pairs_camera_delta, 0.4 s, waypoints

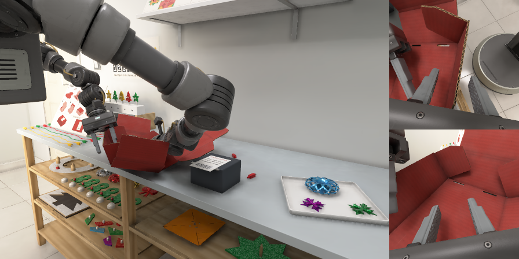R -222 70 984, -75 13 65, 63 -17 76, 46. L -308 62 906, 36 89 -27, -93 31 -21, 50. Base. Camera 1149, 1 -97 -22

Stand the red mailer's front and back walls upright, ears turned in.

R: position x=+0 y=+0 z=+0 rotation rx=-0.1 ry=+0.0 rz=+0.1 | L: position x=-1 y=+0 z=+0 rotation rx=+0.2 ry=-0.1 rz=-0.1 grip=-39 | base forward=+0 left=+0 turn_left=+0.1
